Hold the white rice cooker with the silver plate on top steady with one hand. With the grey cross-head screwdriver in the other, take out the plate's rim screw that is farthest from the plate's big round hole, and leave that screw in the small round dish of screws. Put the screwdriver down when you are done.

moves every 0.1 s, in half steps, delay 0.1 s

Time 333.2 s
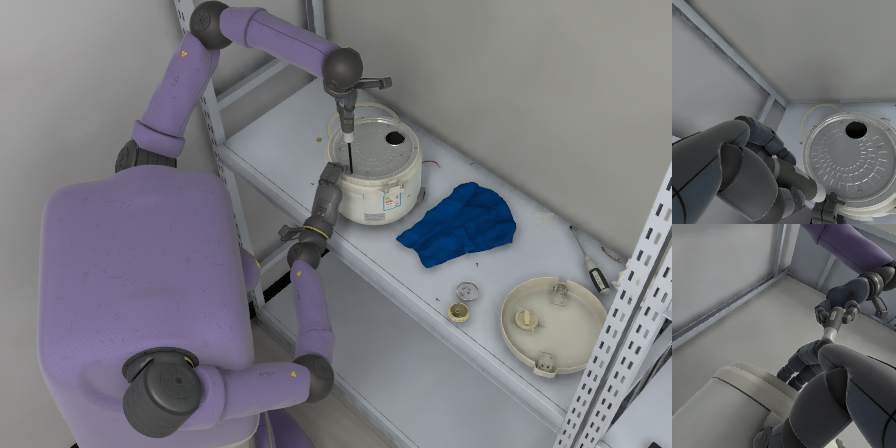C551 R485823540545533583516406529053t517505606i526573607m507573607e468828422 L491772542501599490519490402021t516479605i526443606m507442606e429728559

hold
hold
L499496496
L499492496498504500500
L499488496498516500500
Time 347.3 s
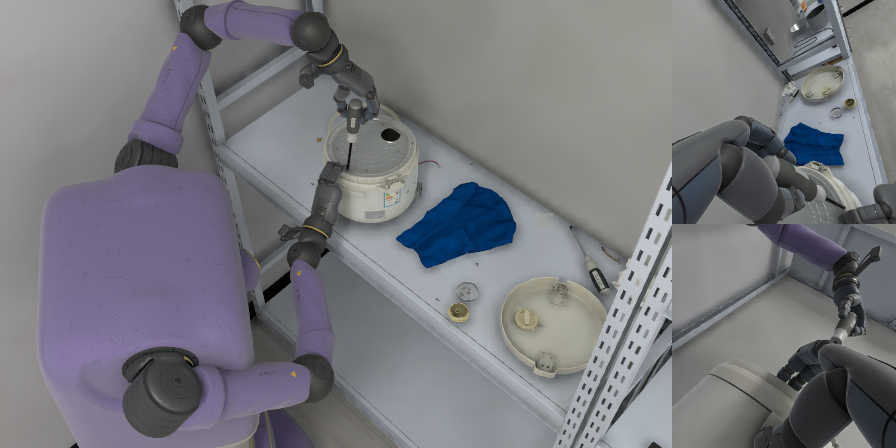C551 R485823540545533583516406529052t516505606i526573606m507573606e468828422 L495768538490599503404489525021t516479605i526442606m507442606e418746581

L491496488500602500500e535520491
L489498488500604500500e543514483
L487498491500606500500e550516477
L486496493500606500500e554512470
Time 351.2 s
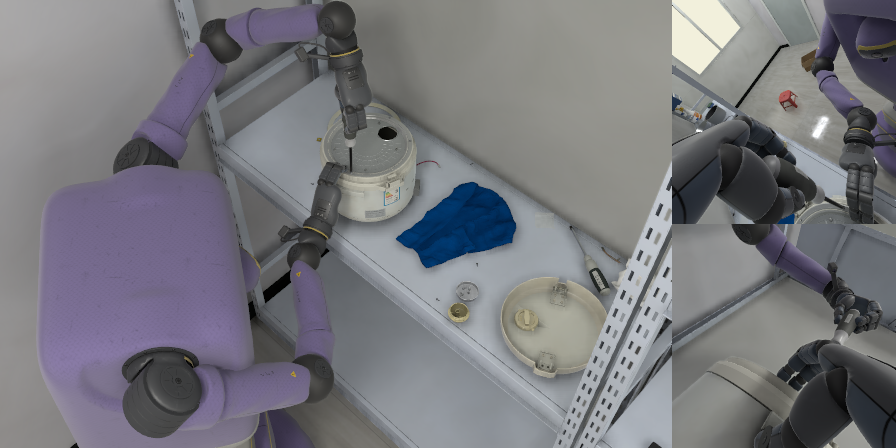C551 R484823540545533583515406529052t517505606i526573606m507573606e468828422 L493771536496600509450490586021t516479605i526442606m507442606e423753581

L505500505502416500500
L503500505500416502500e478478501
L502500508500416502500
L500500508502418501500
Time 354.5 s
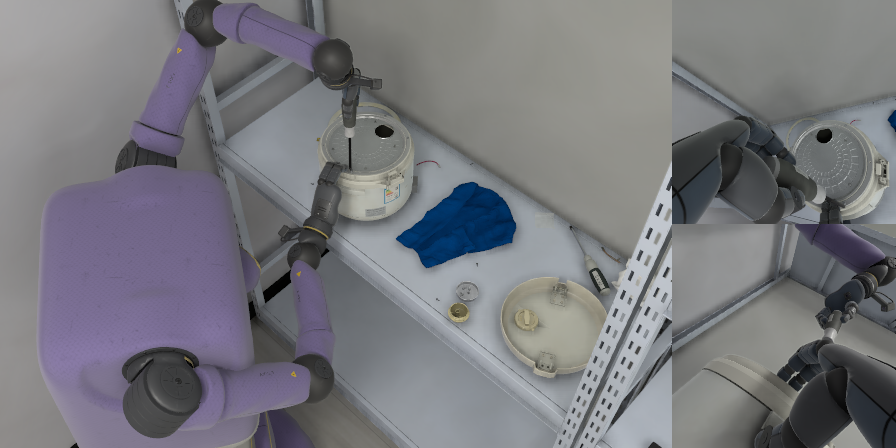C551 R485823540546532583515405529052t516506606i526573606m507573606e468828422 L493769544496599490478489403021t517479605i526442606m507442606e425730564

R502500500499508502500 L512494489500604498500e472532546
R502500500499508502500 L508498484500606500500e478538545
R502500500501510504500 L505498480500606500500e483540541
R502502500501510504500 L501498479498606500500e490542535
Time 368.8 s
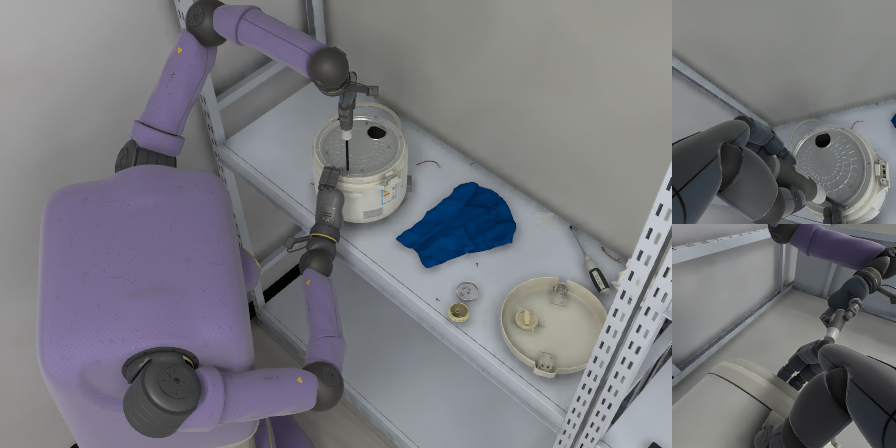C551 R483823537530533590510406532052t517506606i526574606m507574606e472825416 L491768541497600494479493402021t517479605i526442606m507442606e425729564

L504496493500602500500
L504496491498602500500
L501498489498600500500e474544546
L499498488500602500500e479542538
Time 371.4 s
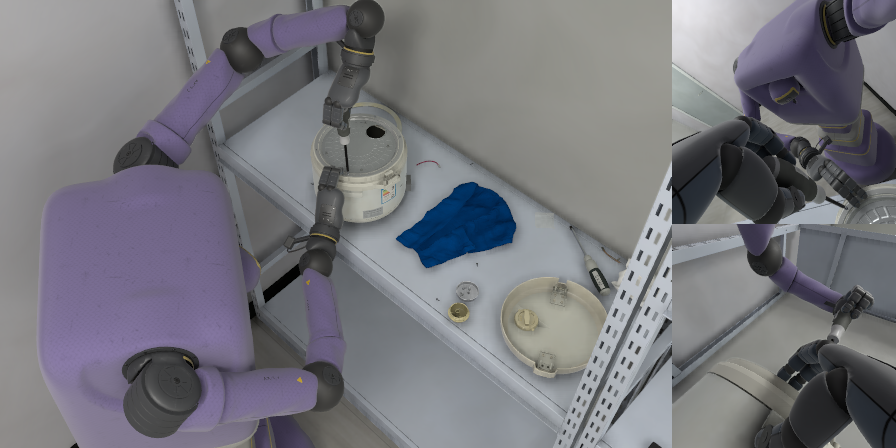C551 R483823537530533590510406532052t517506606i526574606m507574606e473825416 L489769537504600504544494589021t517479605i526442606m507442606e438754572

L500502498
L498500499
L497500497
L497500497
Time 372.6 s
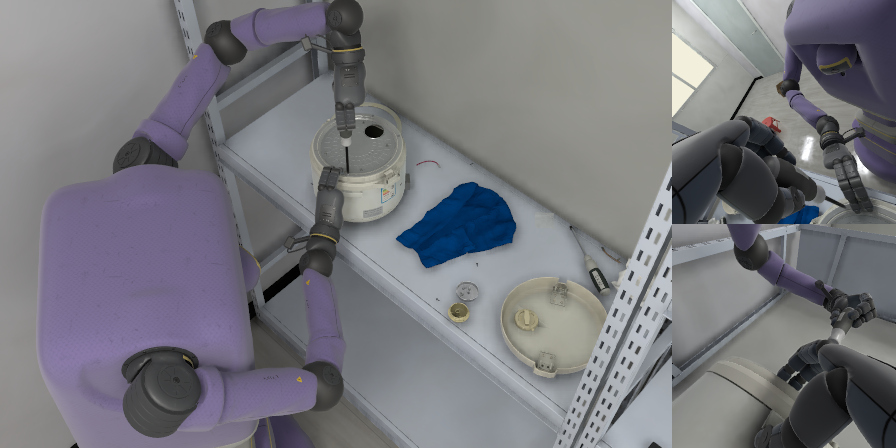C551 R482823537530533590509406532052t517506606i526574606m507574606e472825416 L490770537501600506484494599021t517479605i526442606m507442606e427754580

L506502500502416500500
L504500501502418500500
L505500503502418500500
L503500503502416500500e474480502
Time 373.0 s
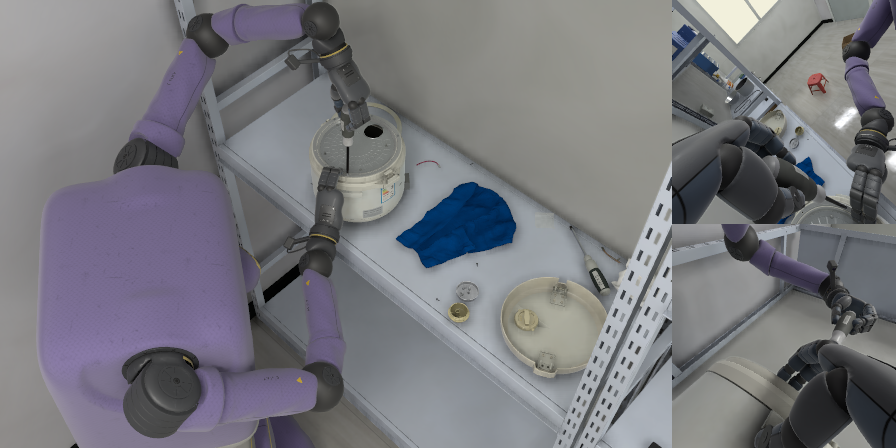C551 R482823537530533590509406531052t517506606i526574606m507574606e473826416 L492771537497600505431494572021t517479605i526442606m507442606e418752583

L503500503502416500500
L501500504502416500500
L499502504502416500500e497470486
L499502504502418500500
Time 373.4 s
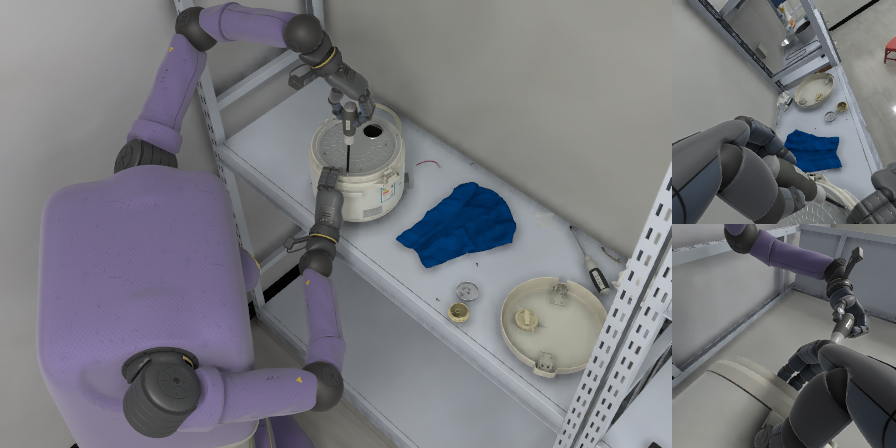C551 R482823537530533590509406531052t517506606i526574606m507574606e473825416 L493770539494600502401494511021t517479605i526442606m507442606e414746582

L500500506502418500500
L498500507500416500500e517460467
L495500505502416500500
L493500504502416501500
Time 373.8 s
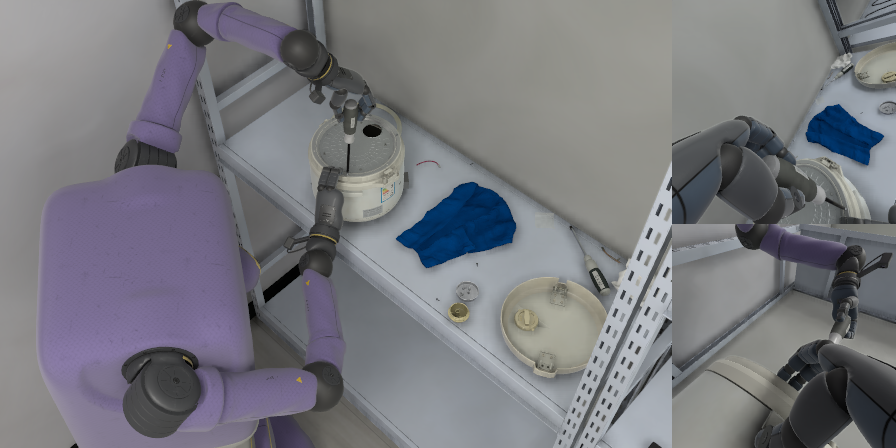C551 R482823537530533590509406531052t517506606i526574606m507574606e473826416 L493770540494600498409494459021t517479605i526442606m507442606e416740578

L493500504502416501500
L493500504502416501500e534468453
L492500502502418501500e533470451
L492500500502418500500e536478454
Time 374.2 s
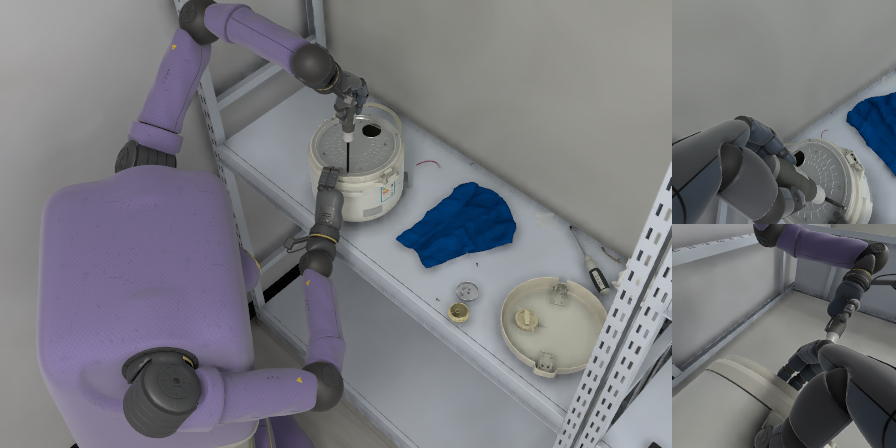C551 R482823537530533590509405531052t517506606i526574606m507574606e473826416 L492770541496600495456493411021t517479605i526442606m507442606e423731567

L490500500502420500500e537486458
L489500499500426502500e533490459
L493500498500444502500e522488464
L495500497500462502500e511484468
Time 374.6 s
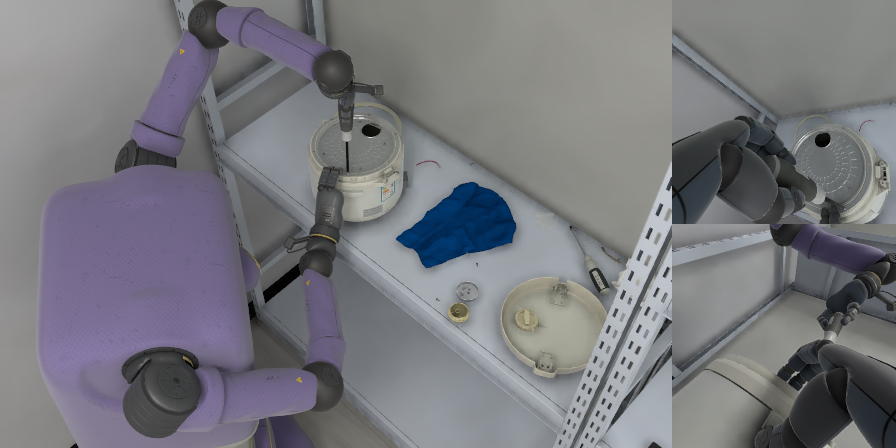C551 R482823537530533590509405531052t517506606i526574606m507574606e473826416 L490771542499600493509493401021t517479605i526442606m507442606e429728559

L495498497500480500500
L495496497
L497494497
L497490497
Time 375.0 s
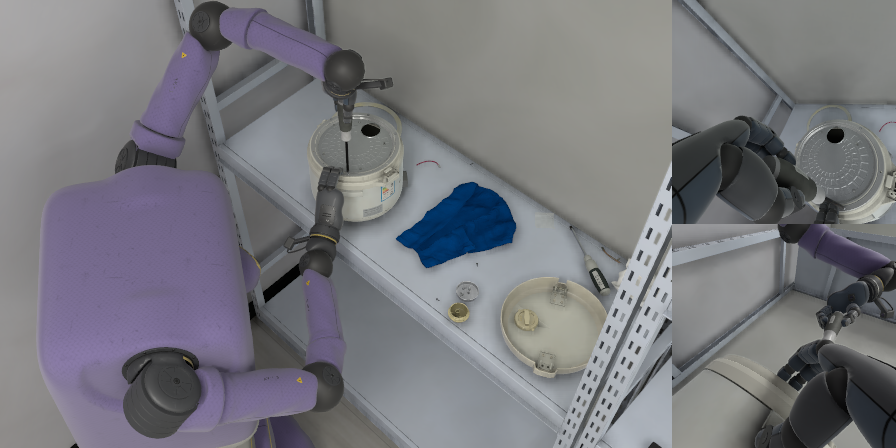C551 R482823537530533590509405531052t516506606i526574606m507574606e473826416 L490770542500600493522493403021t517479605i526442606m507442606e429726557

L499486496
L499484496
L497486497
L498488499
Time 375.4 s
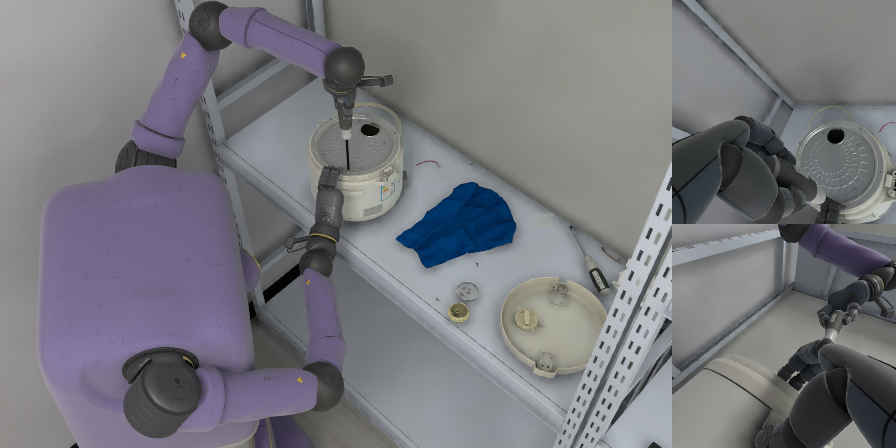C551 R482823537530533590509405531052t516507606i526574606m507574606e473825416 L490768542500600493522493403021t517479605i526442606m507442606e429726556

Rt505528496
hold
L497496497
hold
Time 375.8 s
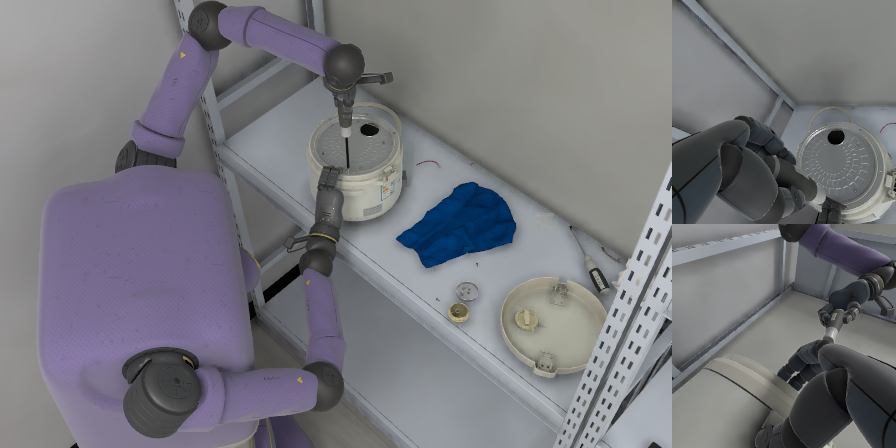C551 R482823537530533590509405531052t516507606i526574606m507574606e473825416 L490767542500600493522493403021t517479605i526442606m507442606e429726556

hold
R500500498 L501492496500502500500
R500502498 L503488495500506500500
R500504498 L512484489502514500500
R500504498t504522497i500486498m500493499 L520478481501522498500t503464483i500523489
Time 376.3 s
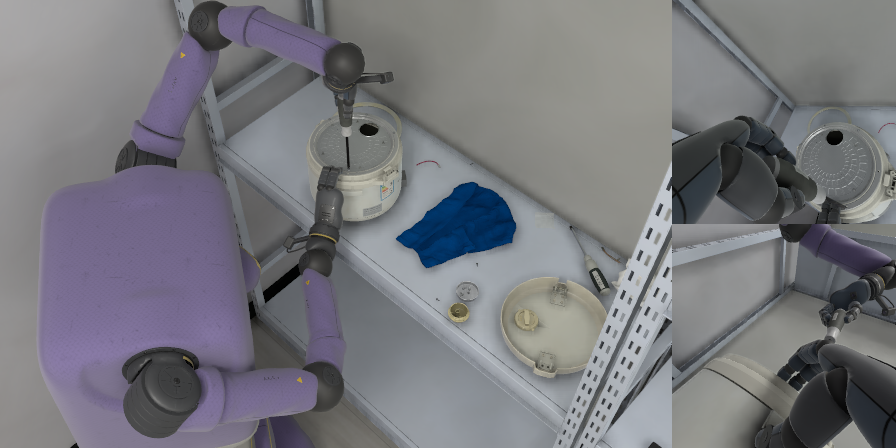C551 R482823537530533590509405531052t516507606i526574606m507574606e473826416 L491766541500600493520493402021t517479605i526442606m507442606e429726555

Rt501507500i500495500m500498500 L532478471501534498500
Rt500499500i500501500m500501500 L542480463503542495500
Rt500497500i500503500m500503500 L551486456502546493500e520498472
Rt500496500i500505500m500505500 L556492451502548493500e522500472
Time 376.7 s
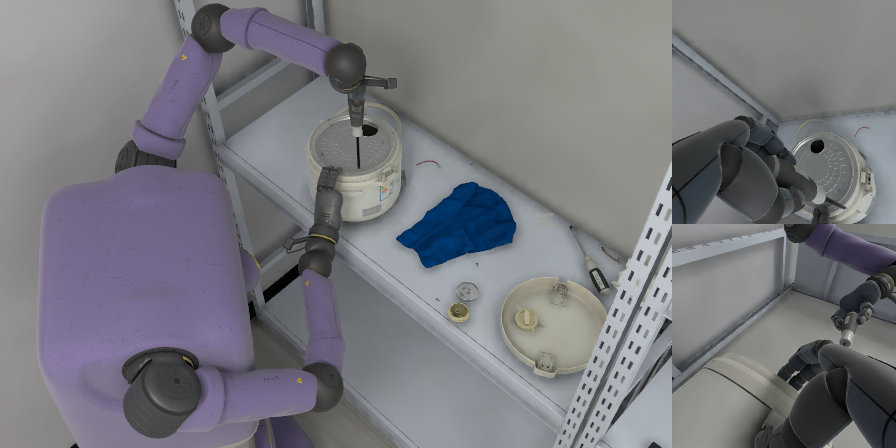C551 R482823537530533590509405531056t516504606i526575606m507575606e472826416 L499762535501600495492495400021t516479605i526442606m507442606e432725551

Rt500492500i500509500m500509500 L556498445502546493500
R495500497i500505500m500505500 L557502440502542493500
R494498493t500494499 L555508441500538492500
R495496489t501500500 L553516441500536492500
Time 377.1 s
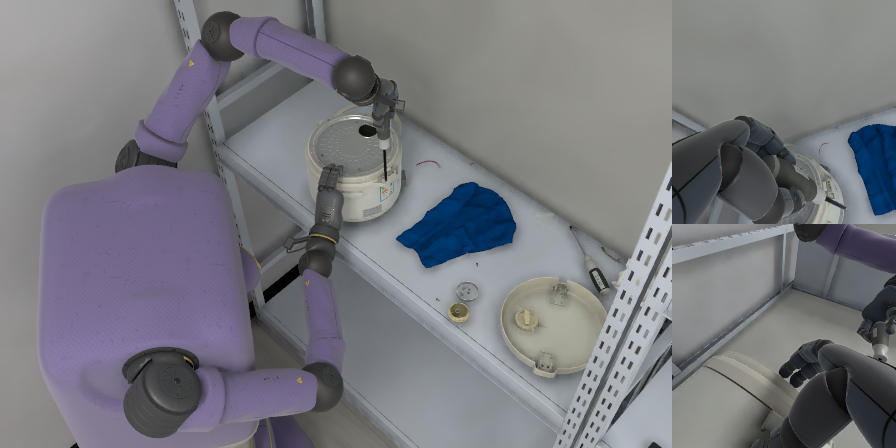C551 R482823537530533589510406531070t517497606i526582606m507582606e472826416 L510762525503600496464498407021t516479605i526442606m507442606e437726546

R494494485t500502500e507496488 L550526444500530492500
R492494477 L546536445502524491500
R498494466 L541546449502520493500e532522471
R501494454500502500500t500501500 L537552450500518494500e532524471
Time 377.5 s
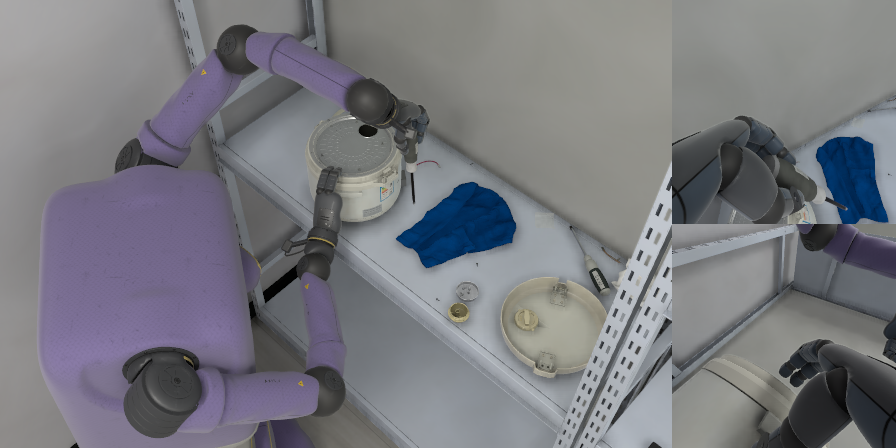C551 R482823534530533589510406532069t517497605i526582606m507582606e473826413 L522768514508600496443501418021t516479605i526442606m507442606e443730541

R510494440500506500500 L535556452500514494500e533528473
R515496428500510500500 L534556453500514494500e534532473
R520498415500516500500 L535558452500514494500e534536471
R522500406499522502500 L536558454500514494500e532538469
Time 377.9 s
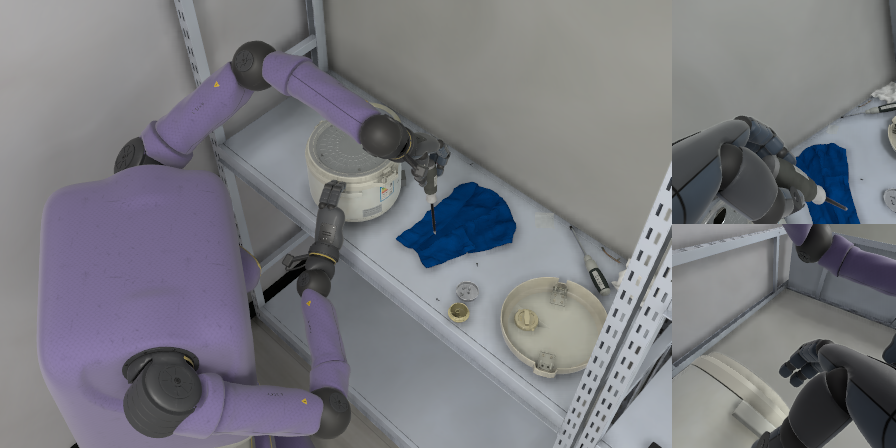C551 R484822522534533588512406531068t517498606i526582606m507582606e476827402 L531780503512599496434505425021t516479605i526442606m507442606e450735535

R522502400499526502500 L533556457500512494500
R520504398499526502500e490506418 L529552460500512494500
R522504398499528502500e488500418 L523546468501510496500
R522504400498528500500e483500422 L519542477
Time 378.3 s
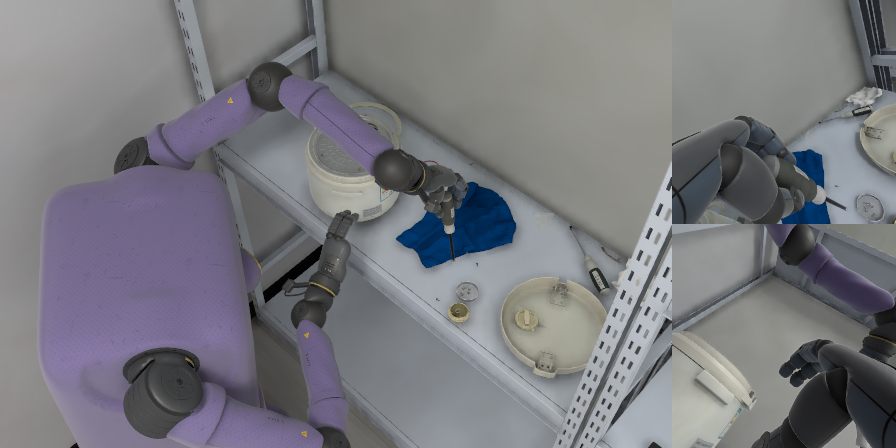C551 R489823500548535580519406530068t517498606i526582606m507582606e475829384 L539793494515599495427508432021t516479605i526442606m507442606e456743529

R522504400498528500500e479500423 L515540484500502498500
R522504398499528502500e475496424 L509538487e519542495
R522502398499528502500e473492424 L506532492
R522502400499528502500e470488429 L505526495
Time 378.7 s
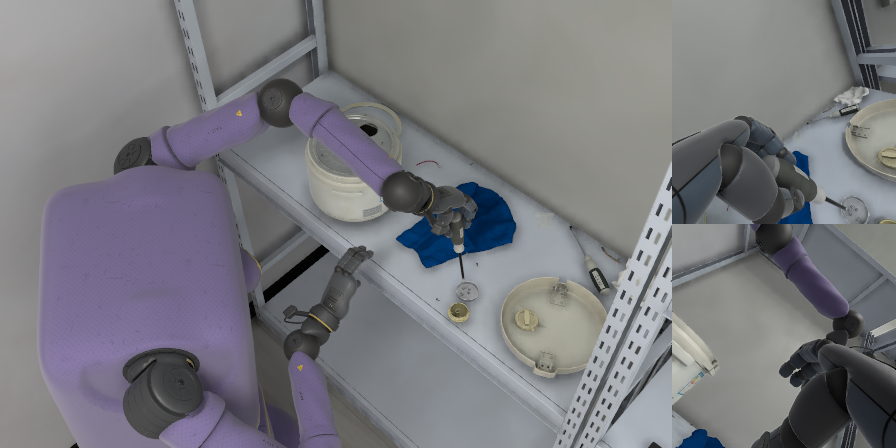C551 R495825478563537568526407527068t517498606i526582606m507582606e470828367 L543802490516599495426509434021t516479605i526442606m507442606e460750525

R522504400498528500500e471484431 L503518495
R522504400498528500500e469480434 L501510496
R522504400499528502500e468478436 Lt505464484
R523504402499528502500e469474440 L498498500
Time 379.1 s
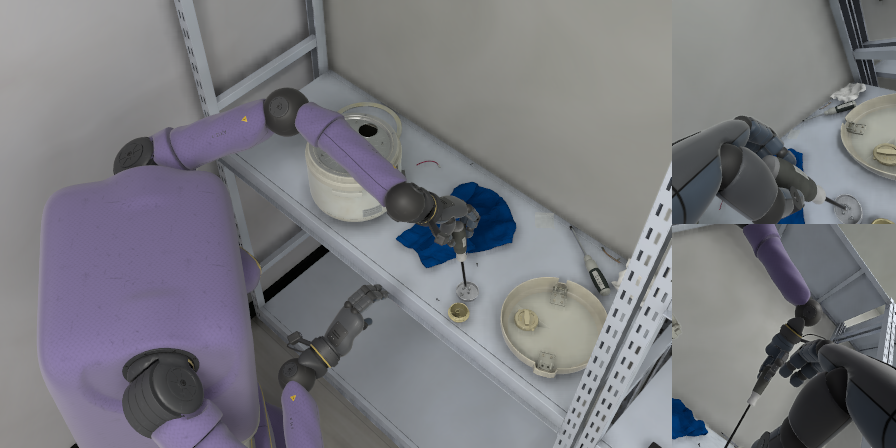C551 R501826455575539553532408522068t517498606i526582606m507582606e464825351 L544807489516599495426509434021t516479605i526442606m507442606e462754524

R522504400499528502500
R523504402498526500500
R521504412498524500500
R519502425498522500500
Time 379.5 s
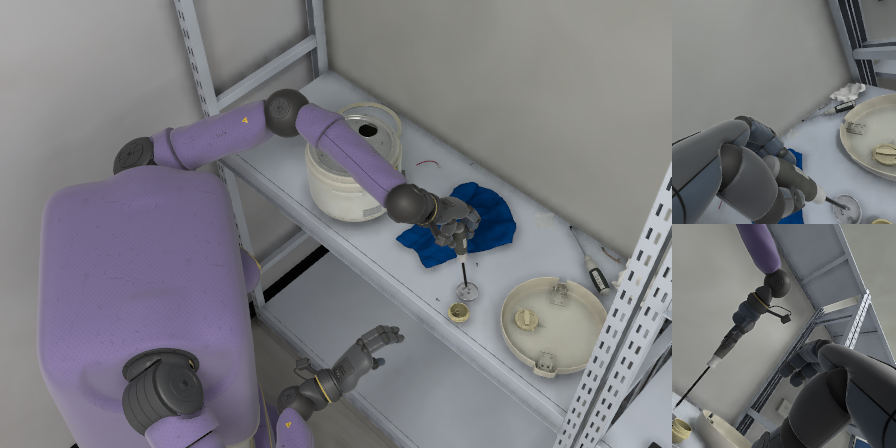C551 R506828433584541536538409516068t517498606i526582606m507582606e456819338 L545808488516599495426509434021t516479605i526442606m507442606e462754524

R512500448498516500500
R506500468500510500500
R502498485
R499498496500502500500e506494500
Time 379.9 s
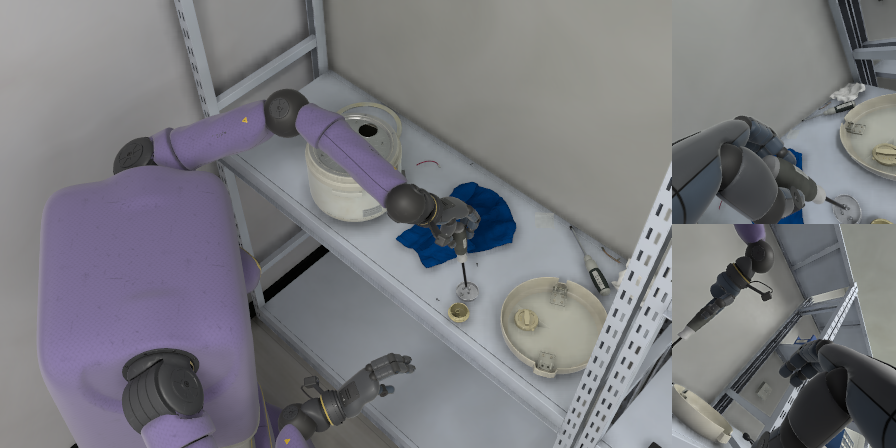C551 R510828420587542526540409512068t517498606i526582606m507582606e451814332 L545808488516599495426509434021t516479605i526442606m507442606e462754524

hold
hold
hold
hold
L495496503
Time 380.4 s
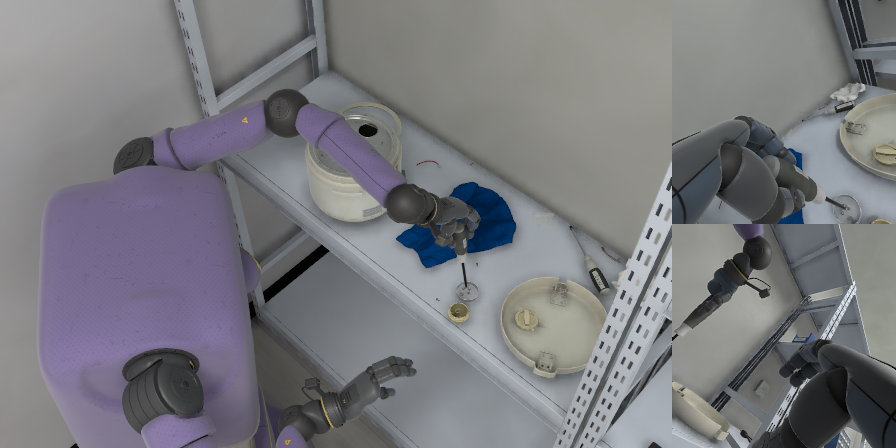C551 R510828419587542525540409511068t517498606i526582606m507582606e452814332 L545808488516599495426509434021t516479605i526442606m507442606e462754524

R498498507 L495496505
hold
R499498502
hold
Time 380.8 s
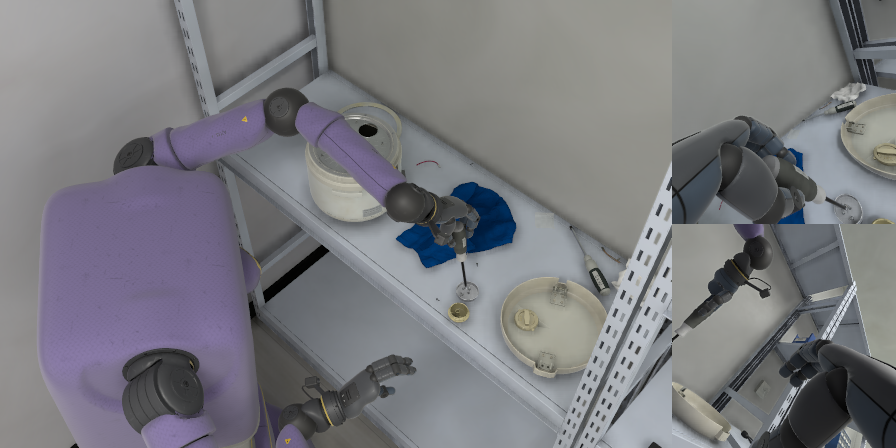C551 R510829420587542525540409511068t517498606i526582606m507582606e452814333 L544807489516599495426509434021t516479605i526442606m507442606e462754524

hold
L501498504
L507500502
L513504503
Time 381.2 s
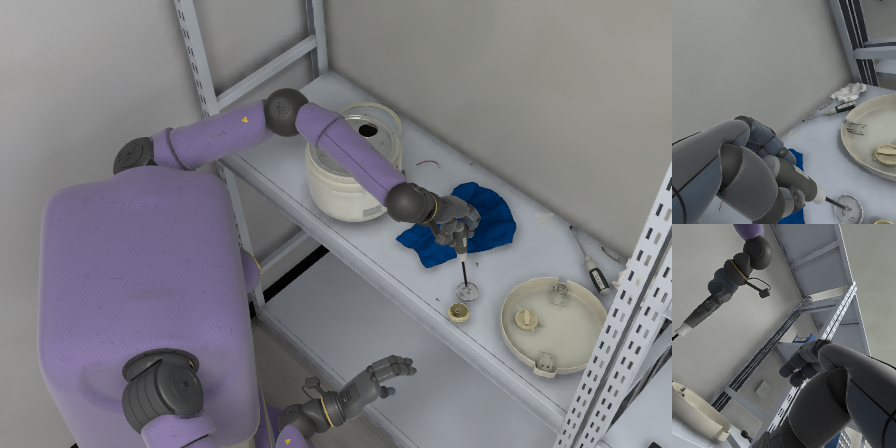C551 R510829420587542525540409511068t517498606i526582606m507582606e452814333 L545808489516599495426509434021t516479605i526442606m507442606e462754524

L517506502e508528492
L513508503e509528494
L507510502e507522494
L500508502e505516497
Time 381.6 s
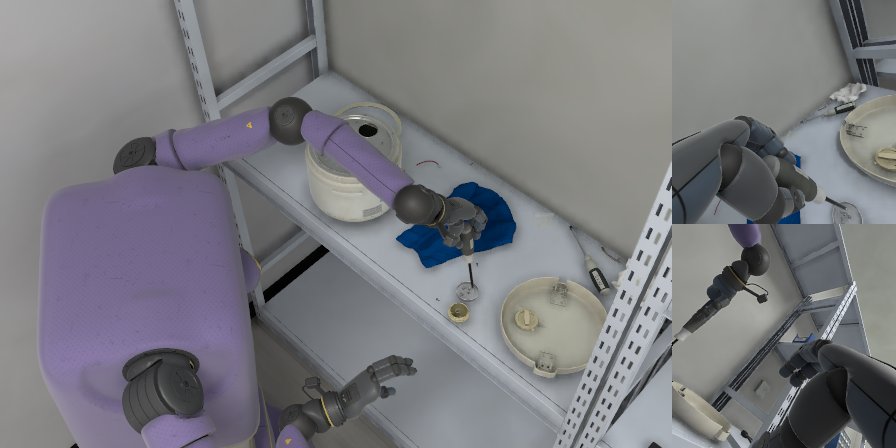C551 R510829420587542525540409512068t517498606i526582606m507582606e452814333 L549810489516599495426509434021t516479605i526442606m507442606e463758523

L498508500e503512497
L496504499e504514501
L495502497e504512499
L493502496e504516499
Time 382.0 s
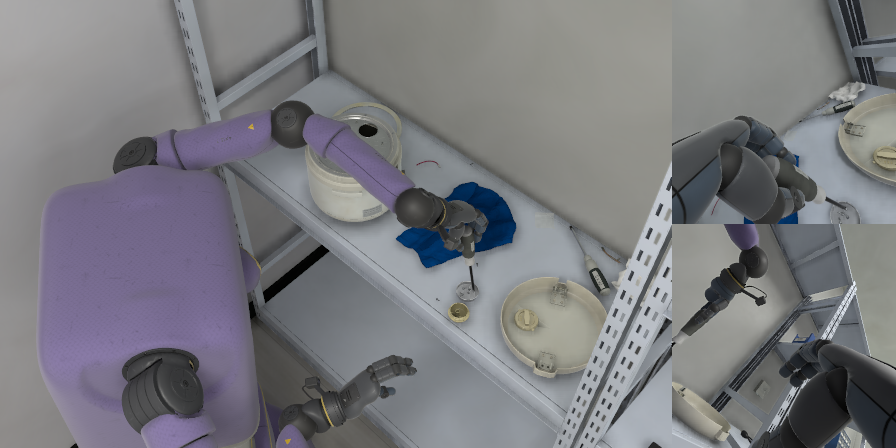C551 R510829420587542525540409512068t517498606i526582606m507582606e452814333 L549812489516599495426509434021t516479605i526442606m507442606e464760523

L493502496e504514499
L492502494
L494500493
L494494493
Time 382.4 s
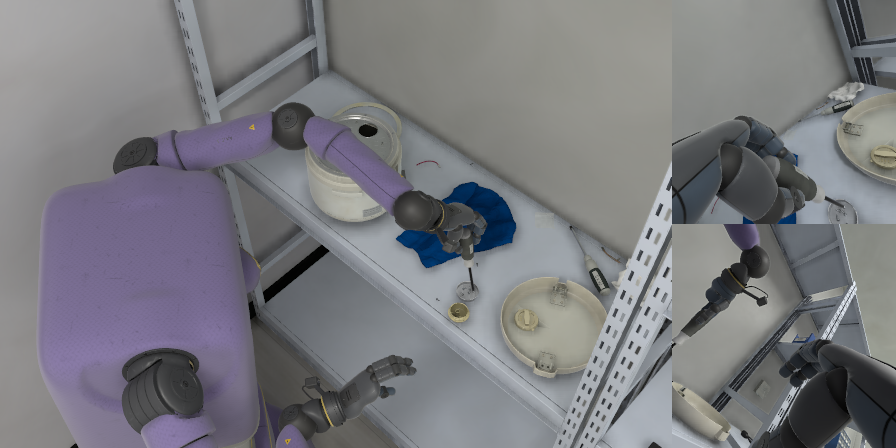C551 R510829420587542525540409512068t517498606i526582606m507582606e452814333 L548812488517598495426510434021t517479605i526442606m507442606e465762523

L495486495e501506498
L493472498e499506504
L494468501
L497468503
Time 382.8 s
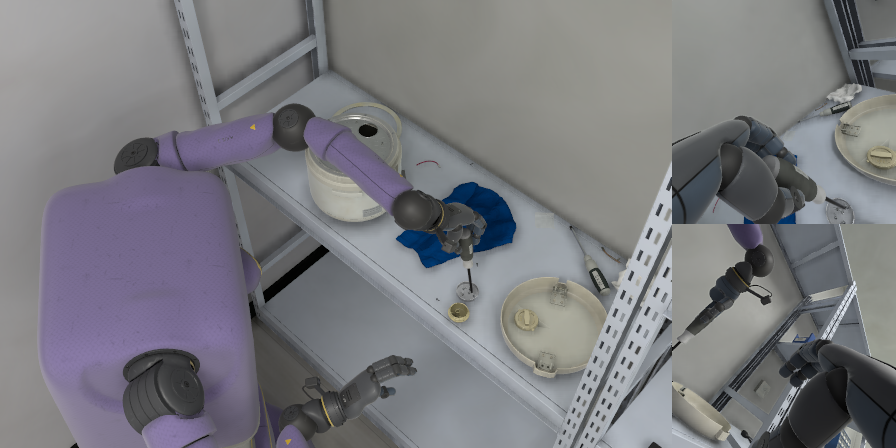C551 R510828420587542525540409511068t517498606i526582606m507582606e452814333 L548809486516599495426509434021t517479605i526442606m507442606e465763523

L499480502
L499488502
hold
hold
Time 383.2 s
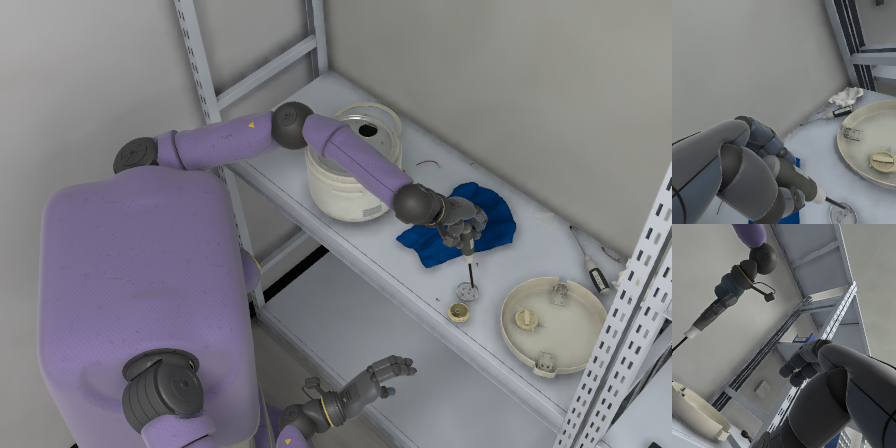C551 R510829420587542525540409512068t517498606i526582606m507582606e452814333 L548805486516599495426509434021t517479605i526442606m507442606e464761523

L489498507502500501500t504467486i500522490m500512496
L479500514505498505500t503473490i500517493m500509497
L465504525509496512500t503477493i500514495m500508498
L451506537513494519500t502480494i500512495m500507498
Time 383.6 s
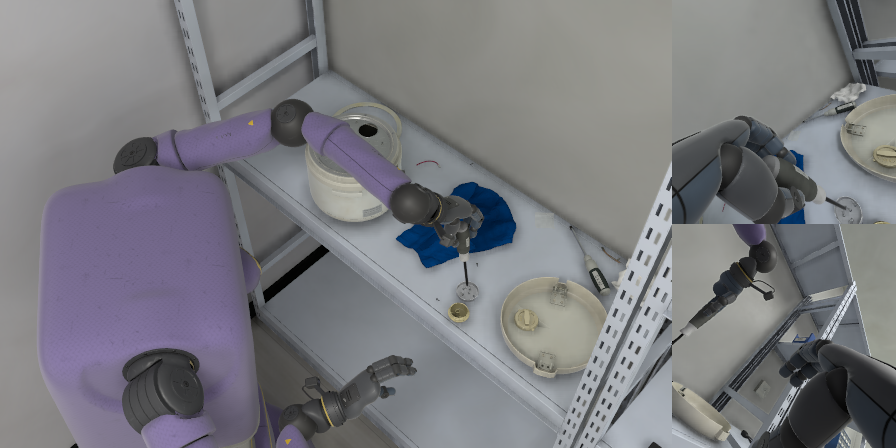C551 R510829420587542525540409511068t517498606i526582606m507582606e452814333 L545806488514599498426509433022t517479605i526442607m507442607e464761524

L439510546516492525500t502483495i500511496m500506498
L432512550519492526500t501484496i500510497
L430512550519492528500t501486496i500509497m500505498
L430512550521492528500t501486497m500505499e493490520
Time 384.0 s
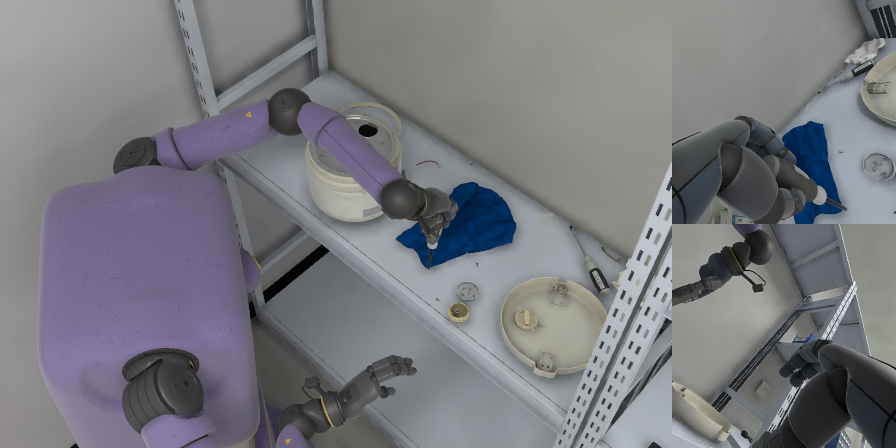C551 R510829420587542525540409512068t517498606i526582606m507582606e452814333 L532809498495599511429504430023t517480605i526441607m507441607e463759530

L433514547519492526500t501487497i500508497e494492518
L441516544516492523500e498498515
L457520533513494517500m500504499e499504511
L472526519509496512500t501488498i500508498
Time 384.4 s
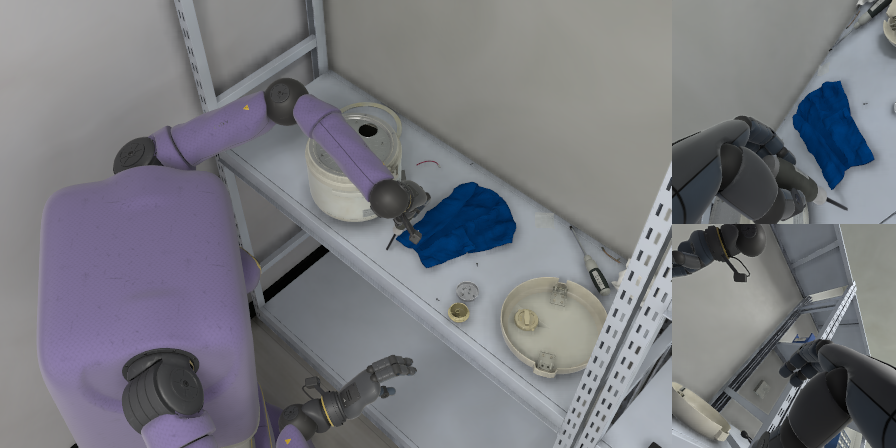C551 R510829420587542525540409512068t517498606i526582606m507582606e452814333 L518813508476594523433501426023t517480605i526441607m507441607e461757535

L491530504
L506534492t501488497
L517538484
L519540479
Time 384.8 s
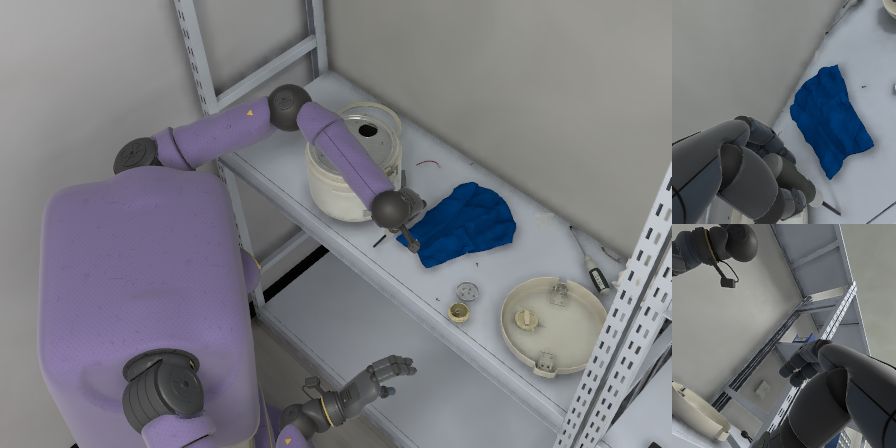C551 R510829420587542525540409512068t517498606i526582606m507582606e452814333 L518820508473593525433500425023t517480606i526441607m507441607e462760534

L521540478
L523542478
L525544477497500497500
L525548475e508554465
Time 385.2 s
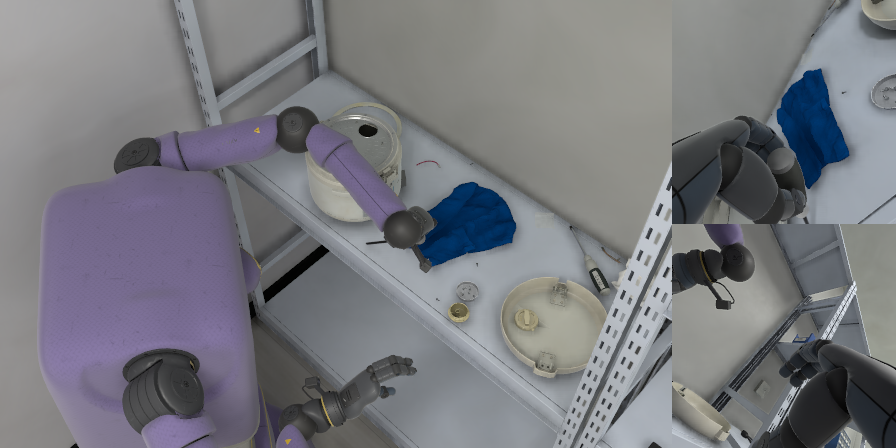C551 R510829420587542525540409512068t517498606i526582606m507582606e452814333 L523829503472593525434500425024t517480605i526441607m507441607e465768526

L523552476e507568463
L521554478e502574465
L518554483497502497500e501570469
L515552486e497562470
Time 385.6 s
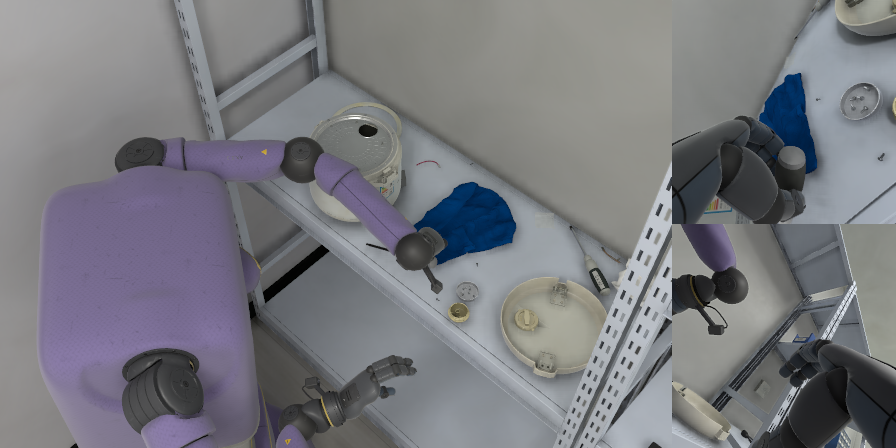C551 R510829420587542525540409512068t517498606i526582606m507582606e452814333 L529841498473593524434500425024t516481605i526441607m507441607e467781518

L508546492497500497500e496554474
L505538495e493544481
L501528498499500496500e495530487
L498520499t501491499i500506498m500504499e494522493
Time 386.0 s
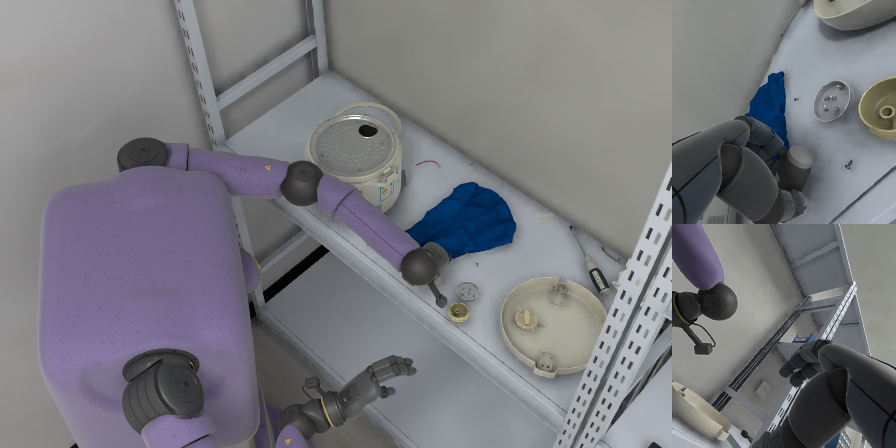C551 R510829420587542525540409512068t517498606i526582606m507582606e452814333 L531851496474594523434500425025t516481605i526440607m507440607e466792513

L498510500e495516495
L499504502498500499500e498512499
L497502503t501489498
Lt501488498i500507498
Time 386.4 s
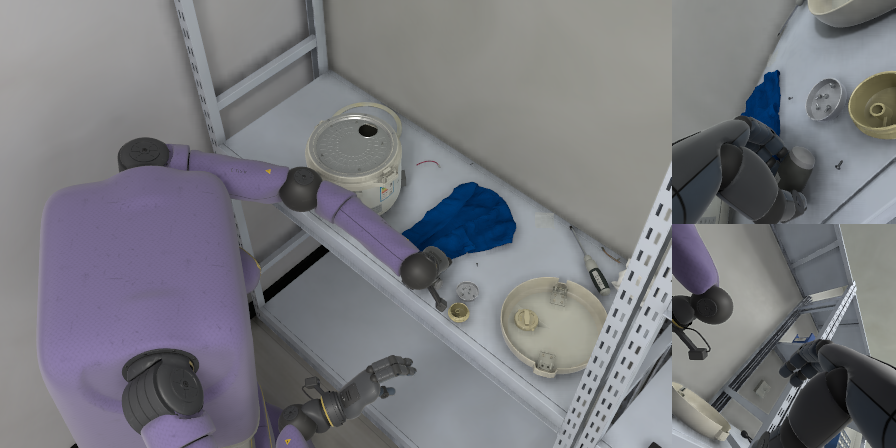C551 R510829420587542525540409512068t517498606i526582606m507582606e452814333 L531853496475594523433500425026t516482606i526440607m507440607e465796512

Lt501487497i500508497m500505498
hold
Lt501490498i500506498m500504499
Lt500497500i500502500m500501500
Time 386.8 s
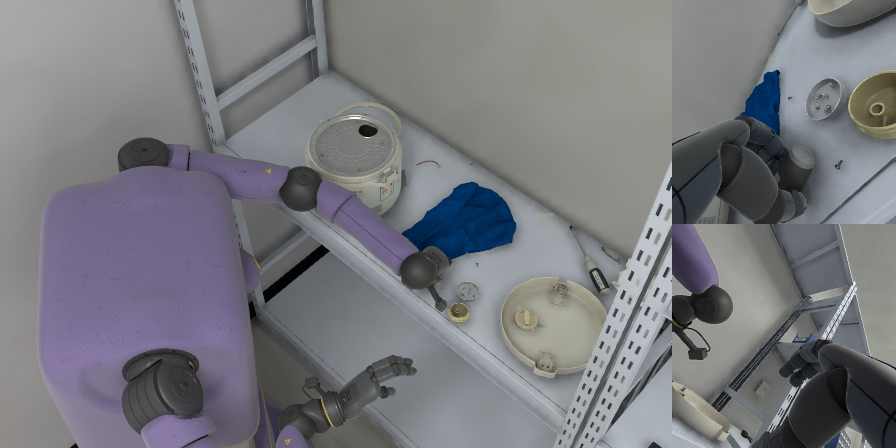C551 R510829420587542525540409511068t517498606i526582606m507582606e452814333 L531853496475594523433500425025t516481606i526441607m507441607e465796512

Lt500501500i500499500m500499500
Lt500503500i500497500m500497500
Lt500505500i500495500m500495500
Lt500511499i500487499m500487499
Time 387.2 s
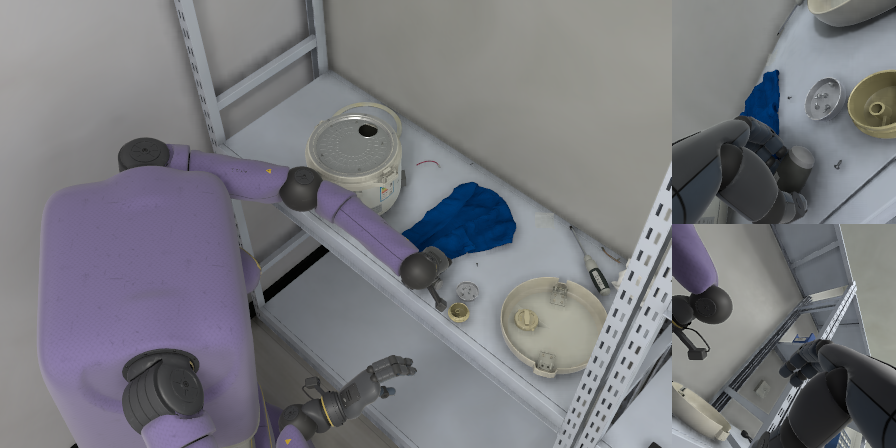C551 R510829420587542525540409511068t517498606i526582606m507582606e452814333 L531853496475594523433500425031t516485606i526438607m507438607e465796513

Lt500507500i500486499m500489500
Li500488499m500494500
Lt501500500i500498500
Li500501500m500502500
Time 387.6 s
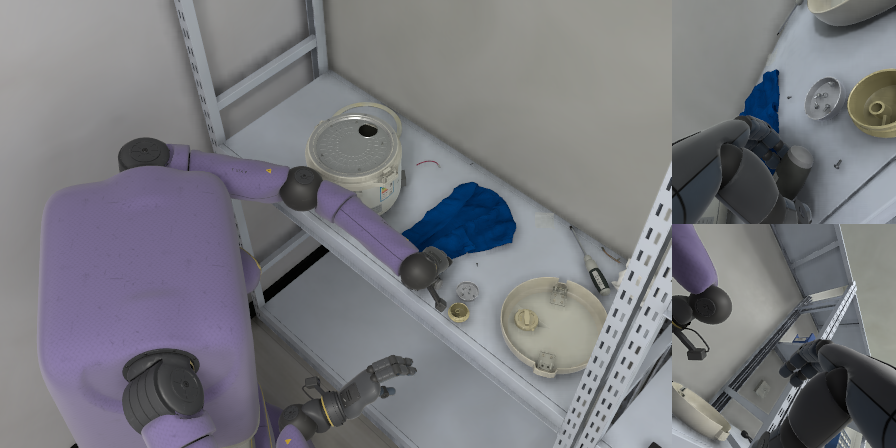C551 R510829420587542525540409511068t517498606i526582606m507582606e452814333 L531854496475594523433500425048t517491605i526428607m507428607e465796513

Li500502500
Li500502500
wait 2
L496490501
L496482501
L497470503
L495458503500498500500
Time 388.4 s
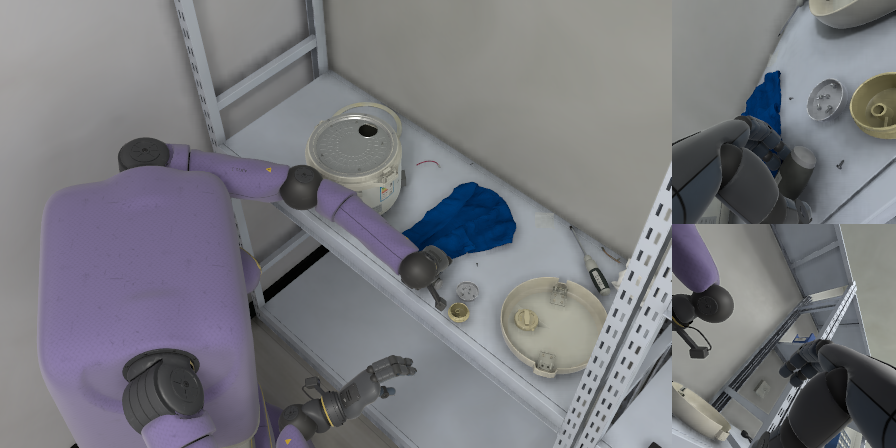C551 R510829420587542525540409512068t517498606i526582606m507582606e452814333 L531852496475594523433500425046t517491605i526429607m507429607e466795513

L491440504498492500500
L485422506496484499500t500506500i500494500m500494500
L476406510494474500500t500518500i500482500m500482500
L469394516490466500500t500519499i500480500m500481500e504440524
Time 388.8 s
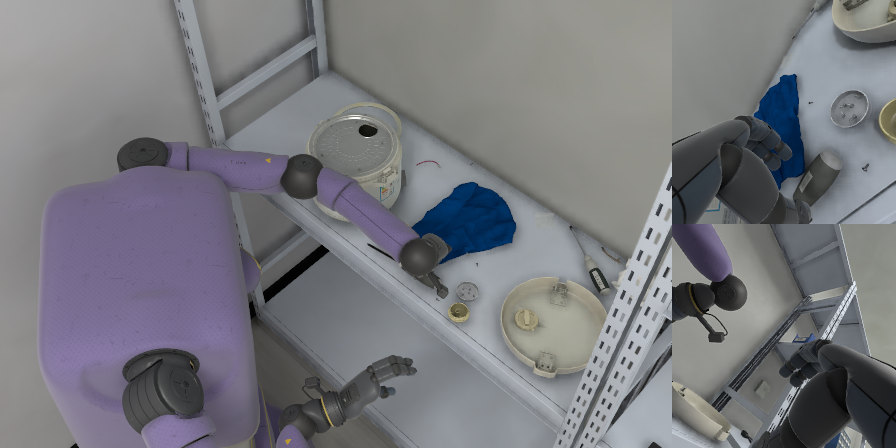C551 R510829420587542525540409511068t517498606i526582606m507582606e452814333 L530840496474595520438499422048t517492605i526428607m507428607e467789517

L463390517488462501500t500514498m500485499e500426527
L461390524490458500500e494408526
L452402539490458500500m500498500e486400543
L446414555487456499500e476400562
